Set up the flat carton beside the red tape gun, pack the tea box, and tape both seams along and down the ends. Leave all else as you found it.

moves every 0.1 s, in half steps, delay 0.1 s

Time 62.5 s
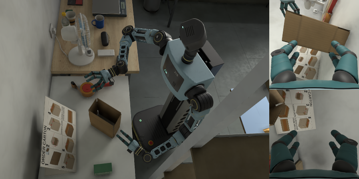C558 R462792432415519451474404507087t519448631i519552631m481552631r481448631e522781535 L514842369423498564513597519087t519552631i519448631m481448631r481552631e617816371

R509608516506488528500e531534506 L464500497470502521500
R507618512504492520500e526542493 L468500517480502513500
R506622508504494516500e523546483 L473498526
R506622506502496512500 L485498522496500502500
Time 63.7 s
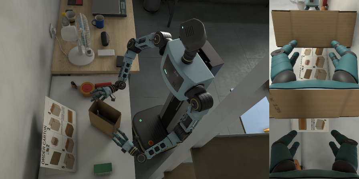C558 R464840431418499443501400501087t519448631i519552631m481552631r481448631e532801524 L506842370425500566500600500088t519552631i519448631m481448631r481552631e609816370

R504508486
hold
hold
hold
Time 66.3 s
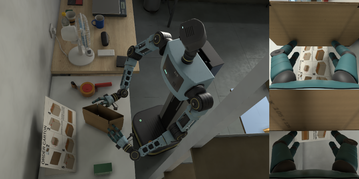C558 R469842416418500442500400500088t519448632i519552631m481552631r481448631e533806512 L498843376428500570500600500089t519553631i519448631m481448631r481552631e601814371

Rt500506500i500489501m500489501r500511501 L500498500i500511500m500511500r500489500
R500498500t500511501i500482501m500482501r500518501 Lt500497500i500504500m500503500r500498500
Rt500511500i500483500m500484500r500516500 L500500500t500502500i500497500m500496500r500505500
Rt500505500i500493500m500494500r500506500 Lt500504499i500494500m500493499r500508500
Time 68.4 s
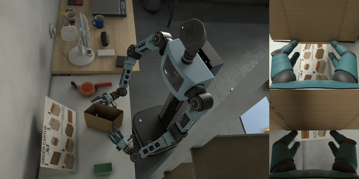C558 R466842420418500442500400500083t518450631i519549632m481550632r481450631e532804515 L499842373428500569500600500085t519551631i519450631m481449631r481550631e601814369

R470480562t500526497i500466495m500465495r500535495 L544498460502492499500t500507499i500492499m500493499r500507499e541504487
R463458563499502498500t500537492i500448485m500448485r500552485 L549496456507494496500t500518496i500481496m500481496r500519496
R467424549497506490500t500499500i500502500m500502500r500498500e484456559 L547496473517496489500t500525493i500474493m500474493r500526493
R478396527496508480500e482450555 L541496501526496481500t500520493i500479493
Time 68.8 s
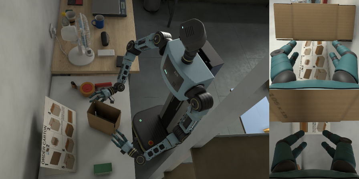C558 R461840429418500442500400500031t518474629i519521629m481521628r481479628e531800522 L506842367425500566501600501099t519558630i519443631m481443630r481557630e608815368

R489374506494512472500e476448545 L537498526532496476500m500487495r500513495
R497364490491512466500i500514501m500514501e471448531 L534498538536496474500t500504498
R502358483492512464500e463448515 L533500544538496473500
R502360478491512462500e458448502 L531500545540496474500
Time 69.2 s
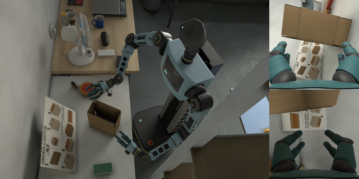C558 R458822432416510447486401504059t518462631i519537631m481537631r481463631e527792530 L512842368423499564513598517112t519578624i519423624m481423624r481577624e616816370

R504370478492514459500e454450491 L529500541540496474500
R504382478491514457500 L527498538540496474500
R504400478492514455500 L525498534538496473500
R504418478492514455500 L521500530538496473500
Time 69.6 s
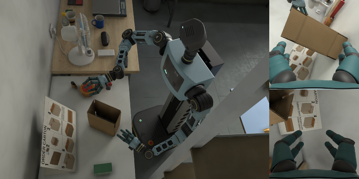C558 R458801429416526453466407511061t518461631i519539631m481539631r481461631e520784530 L516842375422497562527588538112t519578623i519423624m481422624r481578624e623817375

R504442478492514455500 L518500525538498473500
R504460478492516455500 L512500518538496473500
R503478476492516455500 L507500512538496473500
R502488478492516455500 L505500509538496473500
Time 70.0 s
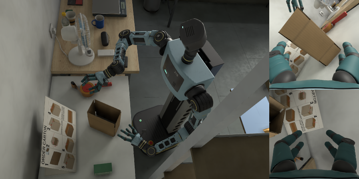C558 R458790426421544458445419519062t518461631i519539631m481539631r481461631e514781523 L519842379420496560539573556112t519578623i519423624m481422624r481578624e628817378

R502494478490516456500 L500502504539496472500
R500496479490516456500 L498502501539496472500
R500498479490516456500 L495502498538496473500
R500500479490516456500 L494500497538496473500
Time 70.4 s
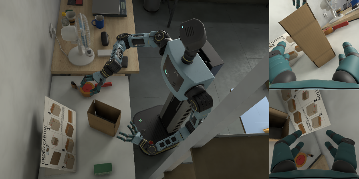C558 R458789422431561462428437529062t518461631i519539631m481539631r481461631e511780514 L519842380418497557547552571112t519578623i519423624m481422624r481578624e629817379

R500502479491516457500e485488451 L493500495538496473500
R500504479491516457500 L493500495538496473500
R500508479492516456500 L493502495538496473500e503496485
R500510479490516456500 L493502495538496473500e503498485
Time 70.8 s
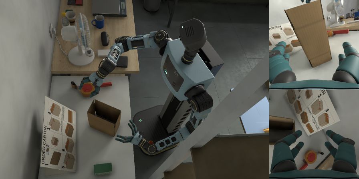C558 R458790419444575464418458538062t518461631i519539631m481539631r481461631e508779506 L517843379416498554552528581112t519578623i519423624m481422624r481578624e629817378

R500514479490516456500 L495500496532496476500
R500512479491516457500 L495500496525496480500
R499512482492514464500 L499500498516498487500
R501508486493510470500
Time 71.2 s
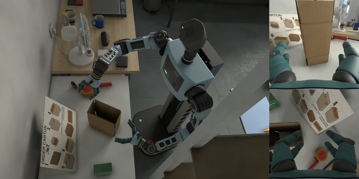C558 R458793415461585464414481548062t518461631i519539631m481539631r481461631e507778498 L516843378415499552552504585112t519578623i519423624m481422624r481578624e630817376

hold
R503502496497504490500
hold
hold
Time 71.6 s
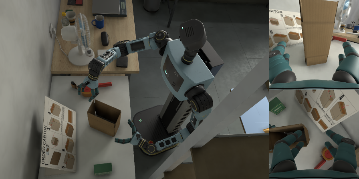C558 R458794413471588463415494552062t518461631i519539631m481539631r481461631e507777494 L516843378414500552552500586112t519578623i519423624m481422624r481578624e630817376

hold
R501498502 L495498512500494500500
L486498525500486500500t500496503i500504503m500505503r500495503
L475498543500476500500
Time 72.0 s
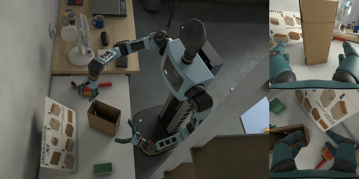C558 R458794413472589463415495553062t518461631i519539631m481539631r481461631e507777494 L516843379414500551551500586112t519578623i519423624m481422624r481578624e630817376

L466498555500470500500t500495503i500504503
L458498552500474500500i500504502m500505502r500496502
L455498542500482500500i500501501m500501501r500499501
L458498527t500497501i500506502m500505502r500496502
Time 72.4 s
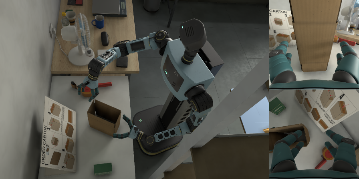C558 R458794413472589463415495553062t518461631i519539631m481539631r481461631e507777494 L510843386407500538538500593112t519573627i519427627m481428627r481573627e630818385

L467500518t500493503i500512504m500510504r500490504
L481498510t500502499i500499500m500498499r500501500
L491498505t500498502i500503502m500503502r500496502
Lt500504499i500493498m500494498r500506498
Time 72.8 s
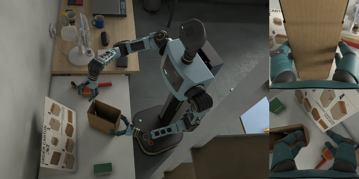C558 R458794413472589463415495553062t518461631i519539631m481539631r481461631e507777494 L504843389407500536536500593112t519571628i519432629m481431629r481569629e626819388

Lt500497502i500509502m500508503r500497502
Lt500488503i500510502m500509502r500490502
hold
Li500507501m500507501r500492501
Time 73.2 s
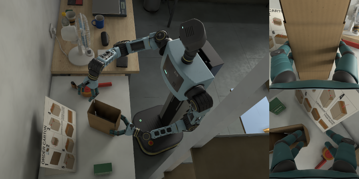C558 R458794413472589463415495553062t518461631i519539631m481539631r481461631e507777494 L504843389407500535535500593111t519565630i519437631m481436630r481565630e626819388

Lt500497501i500507502m500506502r500496502
Lt500494503i500515504m500514504r500490504
Lt500489504i500522505m500521505r500482505
Lt500487504r500480505
Lt500487503i500519503m500518503
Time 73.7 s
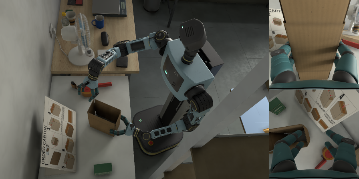C558 R458794413472589463415495553062t518461631i519539631m481539631r481461631e507777494 L504843389407500535535500593107t519563631i519440631m481440631r481563631e626819388

L502490499500502500500i500518503m500517503
L501478497500504500500
L500466491500514500500
L498460488500522500500
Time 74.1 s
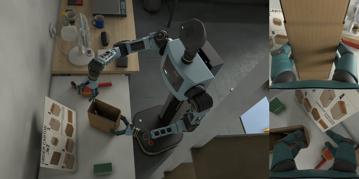C558 R458794413472589463415495553062t518461631i519539631m481539631r481461631e507777494 L504842389407500536536500593106t519563631i519440631m481440631r481563631e626819387

L496466484501530502500
L493476483504532500500
L495486487523524488500
L498492492547514473500
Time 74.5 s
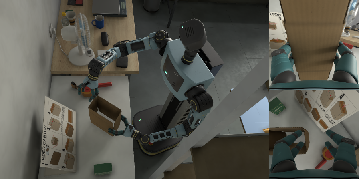C558 R458794413472589463415495553062t518461631i519539631m481539631r481461631e507777494 L503837387413500549549499587106t519562631i519440631m481440631r481563631e623818378

L501496497575506453500e495492466
L503496501595502440500
L503498501610500430500
L502498499616500424500
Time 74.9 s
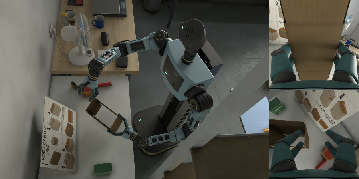C558 R458794413472589463415495553062t518461631i519539631m481539631r481461631e507777494 L503836386416500554550460577106t519562631i519440631m481440631r481563631e622817372

L503500501618500423500
L502498499618500423500
L503498501618500423500e500486462
L501498502619500422500
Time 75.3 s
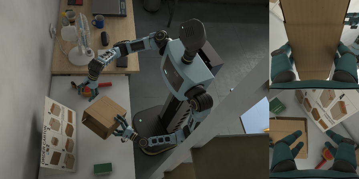C558 R458794413472589463415495553062t518461631i519539631m481539631r481461631e507777494 L503836386416500554520407531106t519562631i519440631m481440631r481563631e622815367

L503498501619500422500
L503500501619500422500
L503498501618500423500
L503500501616500424500
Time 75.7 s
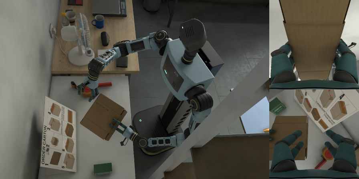C558 R458794413472589463415495553062t518461631i519539631m481539631r481461631e507777494 L503836386416500554477409465106t519562631i519440631m481440631r481563631e622813361

L503498501611500427500
L502498499603500433500
L503498501588500444500
L500500500568500457500
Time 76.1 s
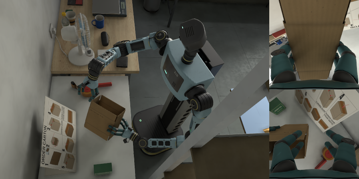C558 R458794413472589463415495553062t518461631i519539631m481539631r481461631e507777494 L503836386416501554450463422106t519562631i519440631m481440631r481563631e622810356

L501516502542500473500
L501532502
L501536502
L503530501502500499500
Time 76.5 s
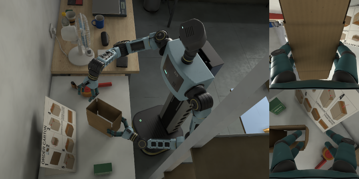C558 R458794413472589463415495553062t518461631i519539631m481539631r481461631e507777494 L503838386416500554446498416106t519562631i519440631m481440631r481563631e620810354

L503518501
hold
hold
hold
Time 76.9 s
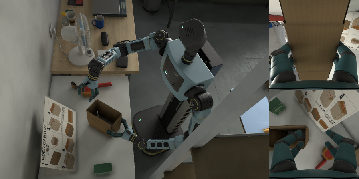C558 R458794413472589463415495553062t518461631i519539631m481539631r481461631e507777494 L503842386416500554446500416106t519562631i519440631m481440631r481563631e619811356

L501502502500500500500t500491502i500514503m500513503r500486503
Lt500497501i500505501m500504501r500495501
Lt500501500i500499500m500499500r500501500
Lt500503500i500497500m500497500r500503500
L503500501t500504499i500496500m500496500r500504499
hold
Li500498501
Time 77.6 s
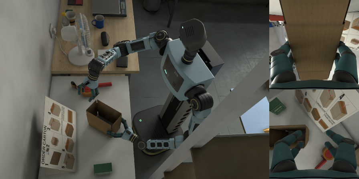C558 R458794413472589463415495553062t518461631i519539631m481539631r481461631e507777494 L503842386416500554446500416112t519567630i519436631m481435631r481567630e619811356

Lr500500501
Lt500500501r500499501
hold
hold
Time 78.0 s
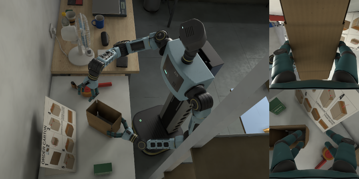C558 R458794413472589463415495553062t518461631i519539631m481539631r481461631e507777494 L503842386416500554446500416112t519568630i519434631m481435631r481568630e619811356

L501500502500504500500i500501500
L501498502500508500500
L500498500500508500500
Li500501500
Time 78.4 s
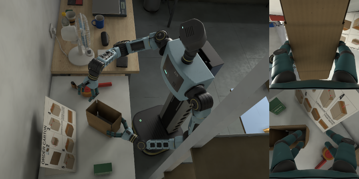C558 R458794413472589463415495553062t518461631i519539631m481539631r481461631e507777494 L503842386417500556444500417112t519568631i519434631m481435631r481568631e618811356

hold
hold
L501500502500506500500t500502499i500496498m500496499r500502499
L496500502500512500500
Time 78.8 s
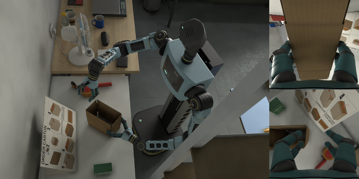C558 R458794413472589463415495553062t518461631i519539631m481539631r481461631e507777494 L503842386418500558442500418112t519568631i519435631m481434631r481567631e618810355

L494500501500518500500m500497499
L493498499500520500500r500501499
hold
hold
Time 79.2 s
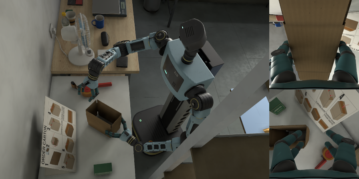C558 R458794413472589463415495553062t518461631i519539631m481539631r481461631e507777494 L502842386424500565435500424112t519570630i519431629m481431630r481569629e613809354

L502498499
Lt500491502i500506502m500508502r500494502
Li500512502m500512502r500489502
Lt500494501m500511501
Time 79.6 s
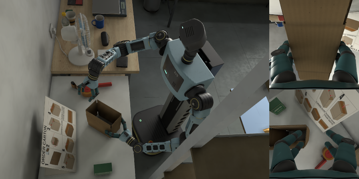C558 R458794413472589463415495553062t518461631i519539631m481539631r481461631e507777494 L502842386425500566434500425112t519565631i519433630m481434630r481567630e612809353

Lt500499501i500502501m500501501r500498501
Lt500494502i500506503m500507503r500493503
Lt500489503i500513504m500514504r500485504
Lt500486504i500520505m500521505r500480505
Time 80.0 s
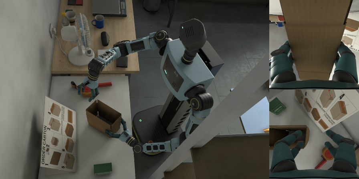C558 R458794413472589463415495553062t518461631i519539631m481539631r481461631e507777494 L502842386425500566434500425112t519564631i519436631m481436631r481564631e612809353

Lt500487503
Li500520504
L502500504500496500500
L502500504500490500500
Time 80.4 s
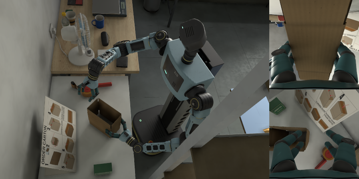C558 R458794413472589463415495553062t518461631i519539631m481539631r481461631e507777494 L502842386425500566434500425108t519561632i519437631m481437631r481561632e612809353

L502500504500484500500
L504498503500482500500
hold
hold
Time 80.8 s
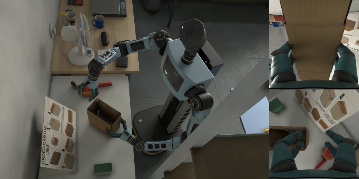C558 R458794413472589463415495553062t518461631i519539631m481539631r481461631e507777494 L502842386420500560440500420108t519561632i519437631m481437631r481561632e615810355

hold
hold
R520522482506500494500
R538546466509500488500
R551572452513500482500
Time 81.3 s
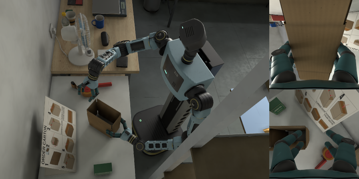C558 R458795413472589464415495553062t518461631i519539631m481539631r481461631e507777494 L502842386419500559441500419108t519561632i519437631m481437631r481561632e616810355

R550582450513502482500
R539586463
R529582478
R532562483501500497500 L501500502
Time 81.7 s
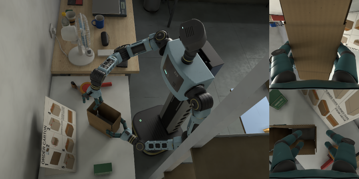C558 R466807405481594470415499553062t518461631i519539631m481539631r481461631e509780486 L502842386419500559441500419108t519561632i519437631m481437631r481561632e616810355

R541536478
R549518474
R550514471e509508486
R547522473 Lm500520504r500484503
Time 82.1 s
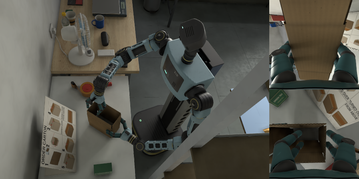C558 R471815401482594471415500553062t518461631i519539631m481541631r481461631e512784485 L502842386419500559441500419108t519561632i519437631m481437631r481561632e616810355

R541530476
R530540484m500493501
R519546490500500500500m500492501
R510548497501500502500m500490501
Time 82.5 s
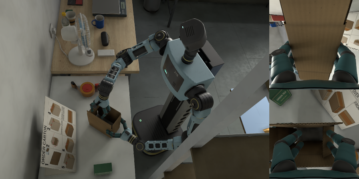C558 R478819398481594471415499553062t518461631i519539631m481545631r481461631e513786483 L502842386419500559441500419108t519561632i519437631m481437631r481561631e616810355

R503548501503500505500m500489501
R492546506505500509500m500491500
R486544512507500512500m500494500
R479536516509500516500m500498500
